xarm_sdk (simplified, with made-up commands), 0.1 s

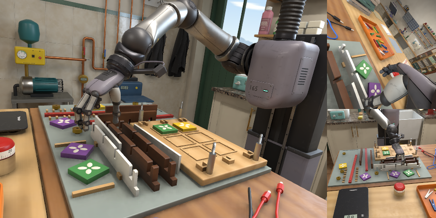R 640 -24 97, 1 -1 -100, 95 31 1, 67, tips 13 -1 105, 20 79 105, 5 79 105, -9 34 55. Base. Camera 786 424 261, -55 -80 -25, -84 54 12
arm.set_servo_cartesian([639.7, -24.1, 97.4, 179.6, 0.5, 107.8])
arm.set_gripper_position(705)
arm.move_thumb(12.9, -0.5, 104.5)
arm.move_index(19.8, 78.7, 104.8)
arm.move_middle(5.3, 79.2, 104.8)
arm.move_ring(-8.6, 33.5, 55.1)
base.move(0.0, 0.0, 0.0)

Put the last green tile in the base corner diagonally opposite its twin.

arm.set_servo_cartesian([668.2, 17.4, 76.2, 179.4, 0.3, 113.3])
arm.set_gripper_position(710)
arm.move_thumb(13.0, -0.5, 104.5)
arm.move_middle(5.3, 79.4, 104.8)
arm.move_ring(-8.6, 33.6, 55.0)
base.move(-0.3, 0.2, 0.0)
